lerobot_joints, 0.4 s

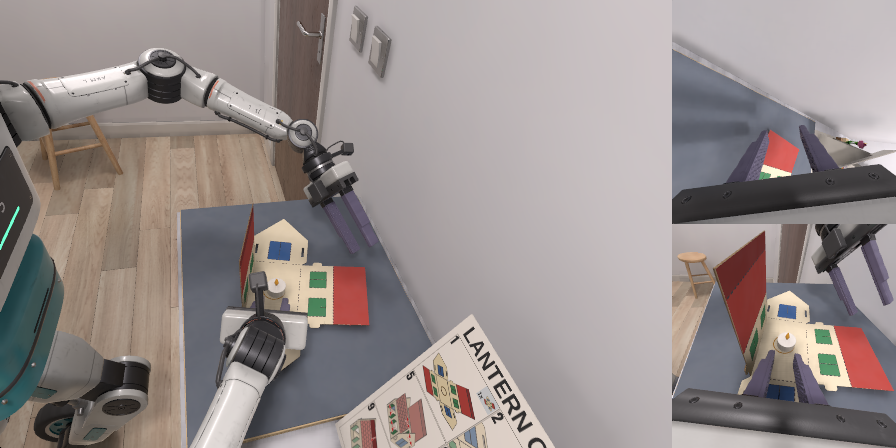R joints 79 41 -94 104 -84 32 -22, 491 19 30, 20 75 -63, 97 -25 0, 34. L joints 95 35 -112 63 -29 36 27, 690 112 80, 41 -69 -59, 30 -51 81, 57. Torso joints 248. Camera 412 -449 679, 26 70 -67, 96 -24 13
{"right_j1.pos": 78.5, "right_j2.pos": 41.3, "right_j3.pos": -93.6, "right_j4.pos": 103.8, "right_j5.pos": -84.0, "right_j6.pos": 32.1, "right_j7.pos": -22.2, "right_grip.pos": 27, "left_j1.pos": 94.9, "left_j2.pos": 34.6, "left_j3.pos": -112.2, "left_j4.pos": 63.4, "left_j5.pos": -29.1, "left_j6.pos": 36.1, "left_j7.pos": 26.7, "left_grip.pos": 44, "t1.pos": 248.3}

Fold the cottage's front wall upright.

{"right_j1.pos": 78.6, "right_j2.pos": 40.9, "right_j3.pos": -94.0, "right_j4.pos": 103.4, "right_j5.pos": -84.1, "right_j6.pos": 32.7, "right_j7.pos": -22.0, "right_grip.pos": 27, "left_j1.pos": 91.1, "left_j2.pos": 32.2, "left_j3.pos": -110.5, "left_j4.pos": 59.3, "left_j5.pos": -28.2, "left_j6.pos": 33.3, "left_j7.pos": 25.6, "left_grip.pos": 44, "t1.pos": 248.1}
